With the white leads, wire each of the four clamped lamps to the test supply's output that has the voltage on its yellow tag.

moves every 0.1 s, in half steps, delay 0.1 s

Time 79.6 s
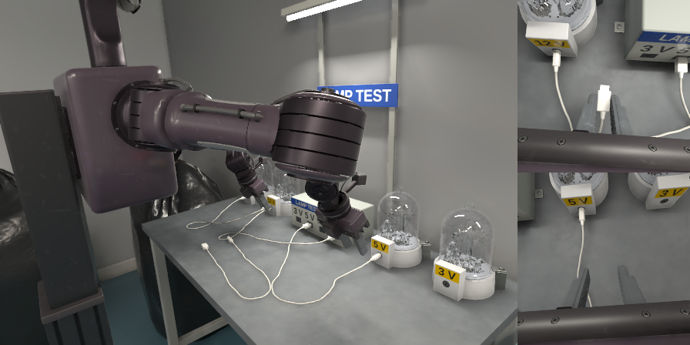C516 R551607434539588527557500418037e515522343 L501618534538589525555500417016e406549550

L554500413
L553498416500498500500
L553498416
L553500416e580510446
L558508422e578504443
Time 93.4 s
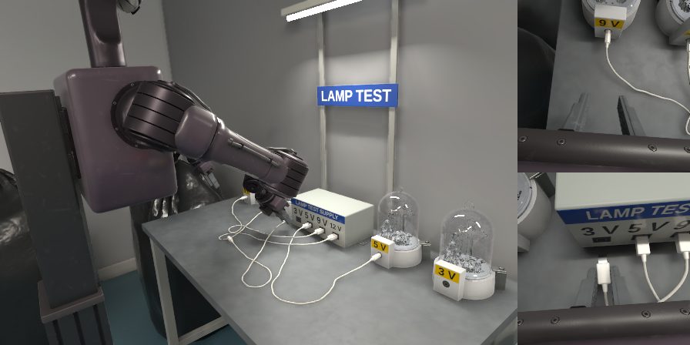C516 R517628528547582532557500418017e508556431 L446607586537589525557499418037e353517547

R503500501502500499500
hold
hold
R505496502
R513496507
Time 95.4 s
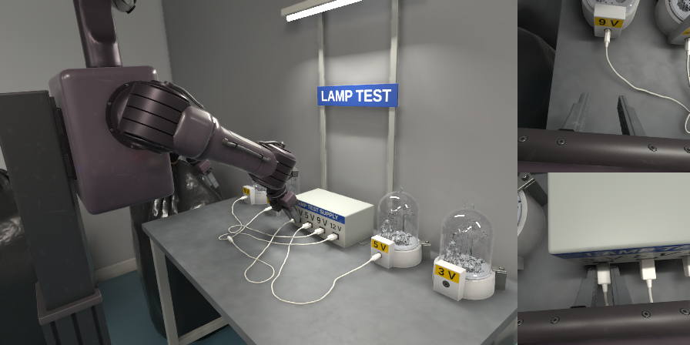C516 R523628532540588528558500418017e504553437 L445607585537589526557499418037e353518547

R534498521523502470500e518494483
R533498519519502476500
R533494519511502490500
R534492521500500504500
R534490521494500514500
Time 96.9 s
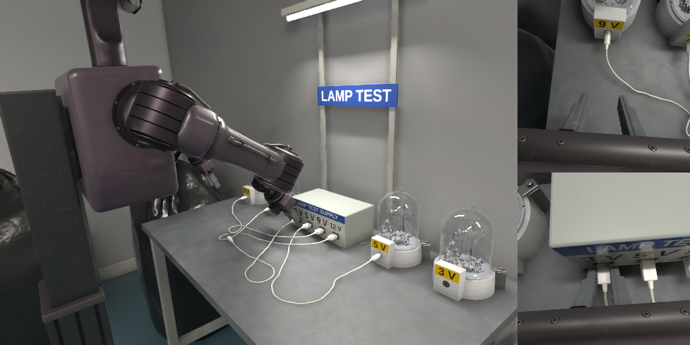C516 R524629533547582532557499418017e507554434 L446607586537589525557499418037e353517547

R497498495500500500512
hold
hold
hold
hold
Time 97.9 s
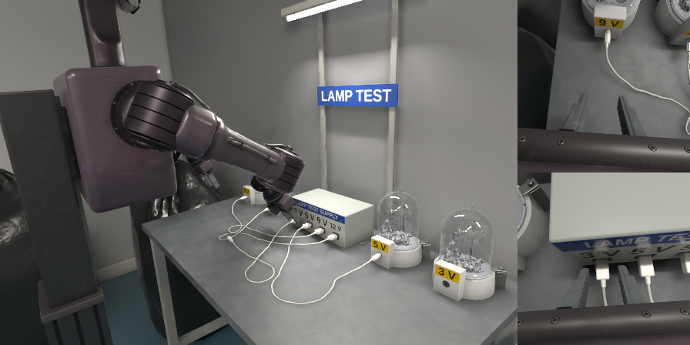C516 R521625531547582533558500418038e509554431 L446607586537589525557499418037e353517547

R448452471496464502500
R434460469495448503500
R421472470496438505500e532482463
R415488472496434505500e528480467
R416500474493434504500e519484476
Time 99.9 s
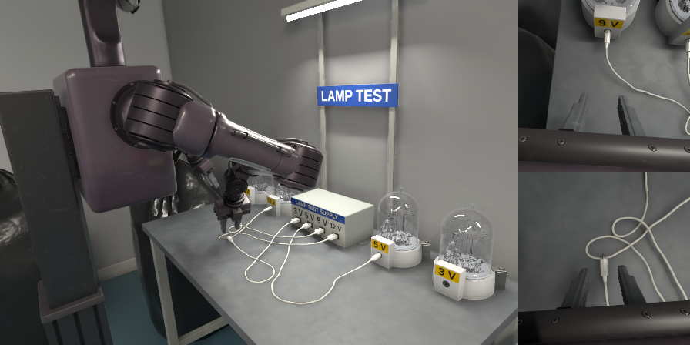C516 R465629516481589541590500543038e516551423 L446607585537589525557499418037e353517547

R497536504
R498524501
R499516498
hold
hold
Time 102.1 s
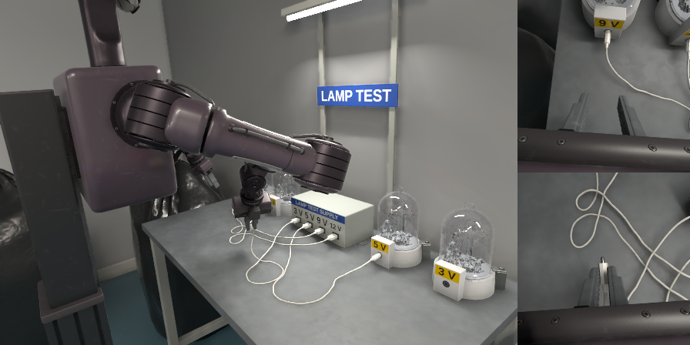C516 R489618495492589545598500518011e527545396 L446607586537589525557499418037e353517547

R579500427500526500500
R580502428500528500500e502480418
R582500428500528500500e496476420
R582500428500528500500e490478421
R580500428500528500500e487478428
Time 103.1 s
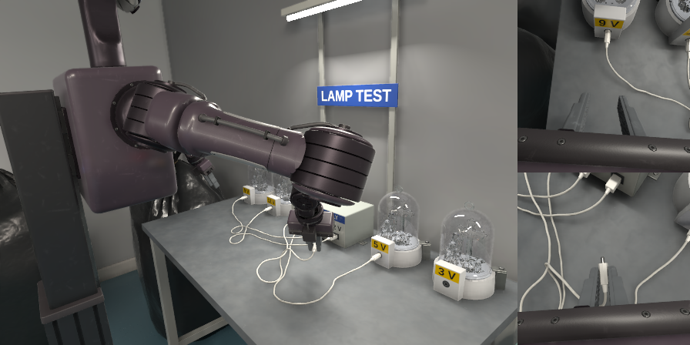C516 R535618455516589543593500464011e520533354 L446607585537589525557499418037e353517547

R580500428500528500500
R579500427500528500500
R582500428500528500500
R582500428500528500500
R579500427500528500500
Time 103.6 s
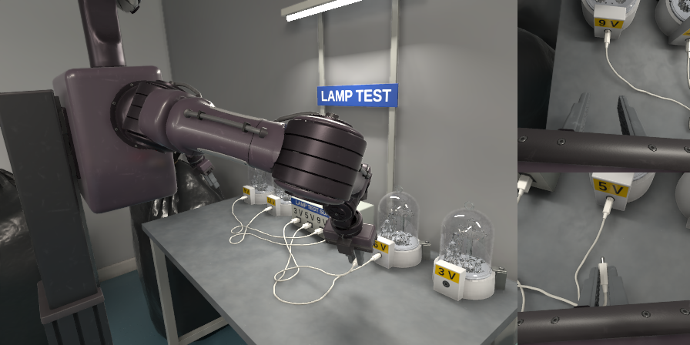C516 R558619435527589536580500440011e515528344 L446607585537589525557499418037e353517547

R580500428500526500500
R581502430499524498500
R584510437499524498500
R587520452500522500500e515510519
R579532479500518500500e527518538
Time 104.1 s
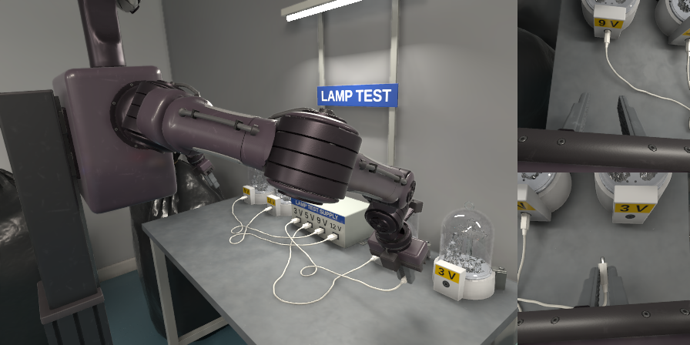C516 R581621418535589529564500423011e514528344 L446607585537589525557500418037e353517547

R567538503499516498500e531528549
R548534513499512498500e528526549
R528526515
R512510510
hold
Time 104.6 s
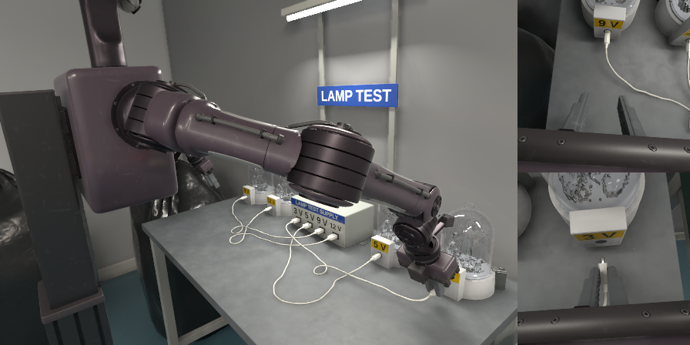C516 R593630420537589526557500418011e520533354 L446607585537589525557500418037e353517547

hold
hold
R506498503
R513498507
R514498509
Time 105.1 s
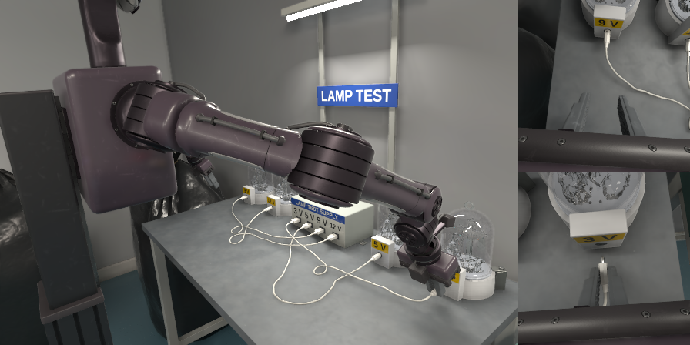C516 R595629421537589526557500418011e521533355 L446607585537589525557500418037e353517547

R511498508
R508496507
R507496505
R510498506
R511498508
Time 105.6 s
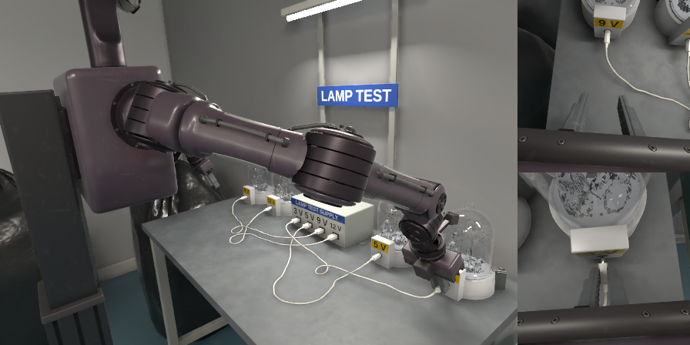C516 R598629423537589526557500418011e522534358 L446607585537589525557500418037e353517547

R514496509502500499500
R518496513
R525494516
R528494519505502497500
R527496517516502505500
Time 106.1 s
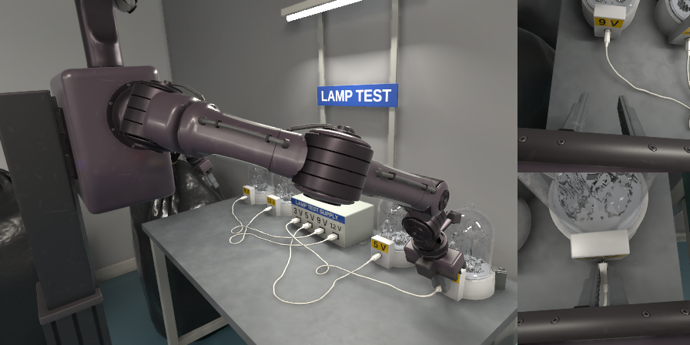C516 R598629423534590525557501418011e524535361 L445607585537589525557499418037e353518547

R527496517525502509500
R526496516520502503500
R527496517508502494500
R527498517481502476500
R530496518460502462500
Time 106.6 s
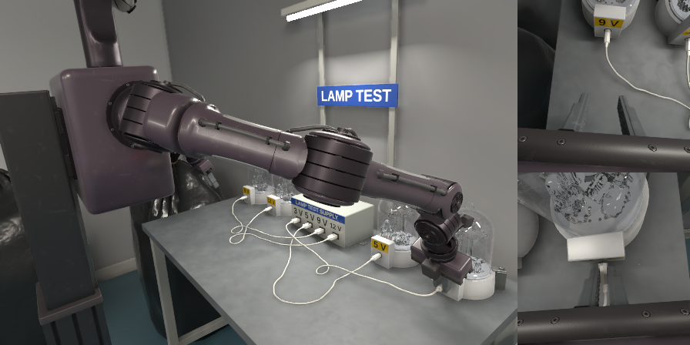C516 R599629423532591527557504418011e524536362 L445607585537589526557499418037e353518547

R530496518472502469500
R528496519500500487500
R528496519531500511500
R530496518547500520500
R530496518514502497500
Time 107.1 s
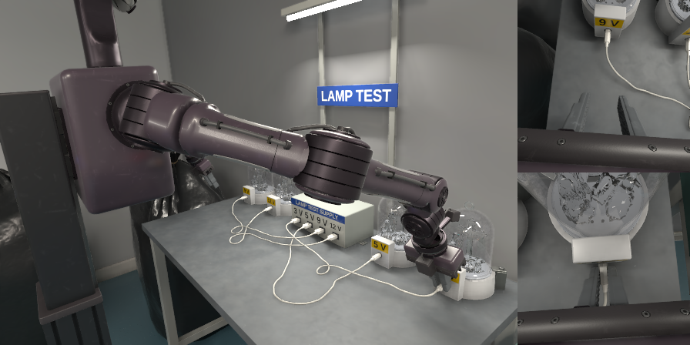C516 R599629424530591529558507419011e524536363 L445607585537589525557499418037e353518547

R530496518475502470500e510492519
R528494519486502478500e507494514
R525494516516502501500
R510496506522500502500
R495498496
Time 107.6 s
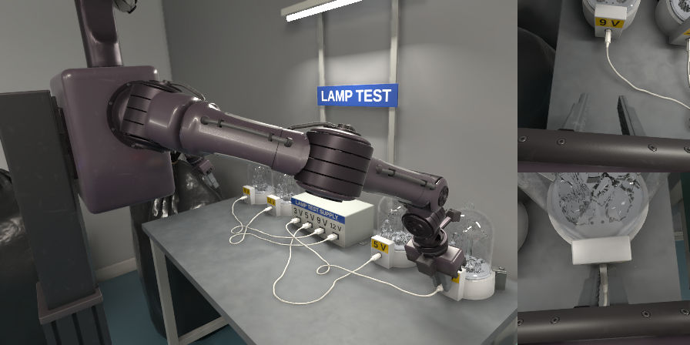C516 R599629424535590524557500418011e524535362 L445607585537589525557499418037e353518547

R493498495
hold
hold
R495498498501500502512
hold
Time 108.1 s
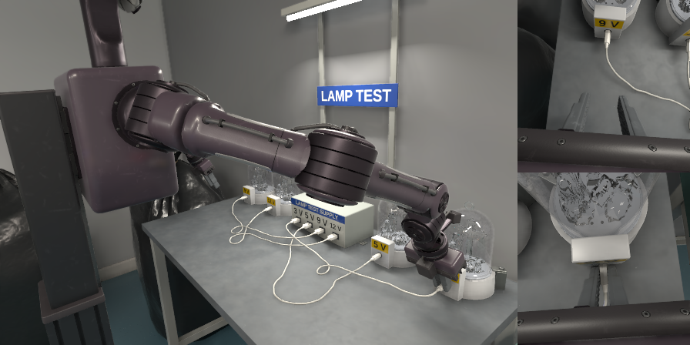C516 R599629424537589526557500418011e523535359 L446607586537589525557500418037e353517547

R494500497500500500500
hold
hold
hold
R497494499500500500515
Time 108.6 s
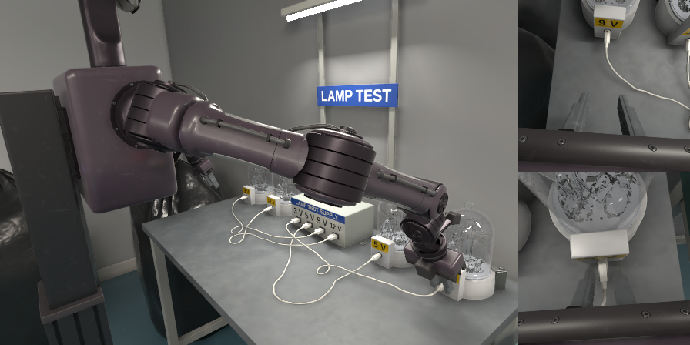C516 R598629423537589526557500418023e522535359 L446607585537589525557500418037e353517547

R488478490
R475458482
R461440473
R450428465
R445430459
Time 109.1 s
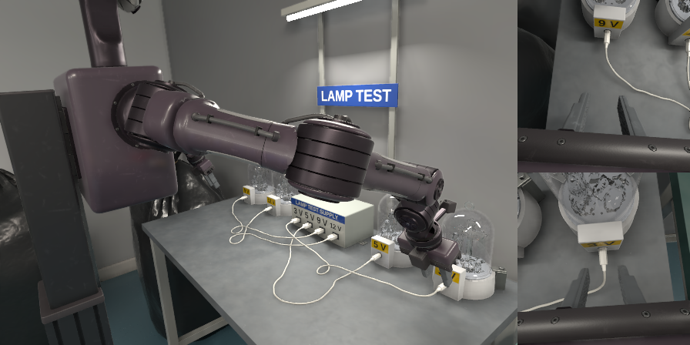C516 R591617418538589526557500418038e517528347 L446607585537589525557499418037e353517547

R442438458
R450452465
R461468473
R478484484
R493496495
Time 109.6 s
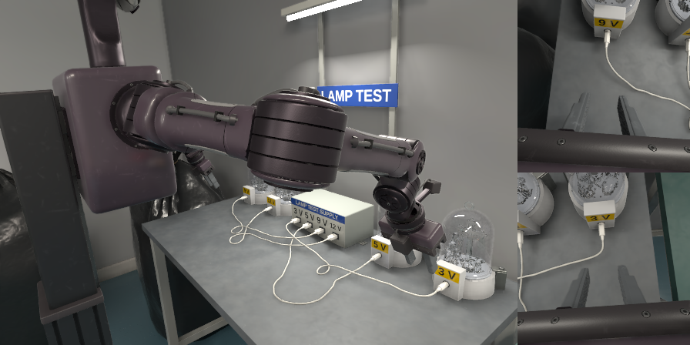C516 R579605410538589526557500418038e508521336 L446607585537589525557499418037e353517547

hold
hold
hold
hold
hold
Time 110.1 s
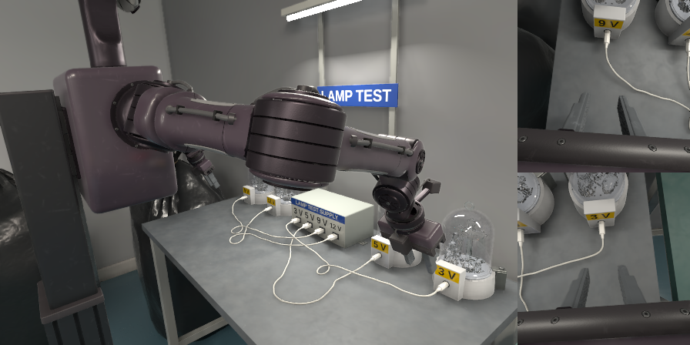C516 R579606410537589526557500418038e508521336 L446607585537589525557500418037e353517547

hold
hold
hold
hold
hold
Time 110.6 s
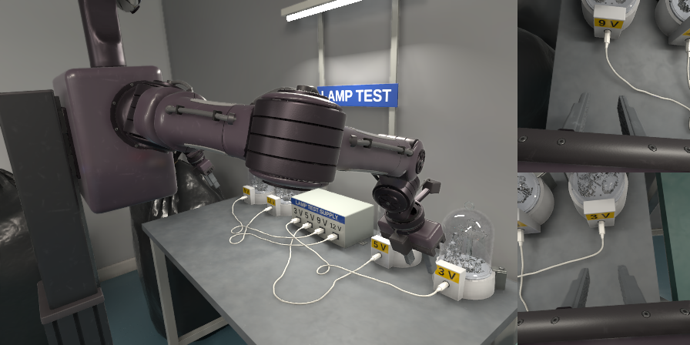C516 R579606410537589526557500418038e508521336 L446607585537589525557500418037e353517547

done
